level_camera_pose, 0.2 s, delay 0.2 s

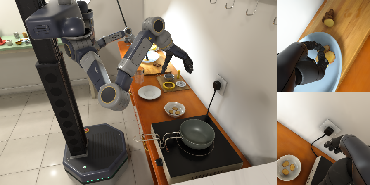R 157 397 720, 0 100 0, 98 0 20, 96, tips 15 -12 123, 21 106 124, 4 106 125, -13 107 122, -28 104 102. L 1 653 1409, 0 100 0, -95 0 32, 0, tips 32 -78 95, 29 -111 121, 6 -40 64, -10 -38 59, -22 -38 54. Base. Camera 688, -1 58 81, 100 2 0
R539599430500600500598500520096t500500500i500500500m500500500r500500500l500500500 L500663602500600500405500532000t500500500i500500500m500500500r500500500l500500500 B500500500

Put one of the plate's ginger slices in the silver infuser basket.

L500664602500600500405500532000i500501501r500501500l501501501
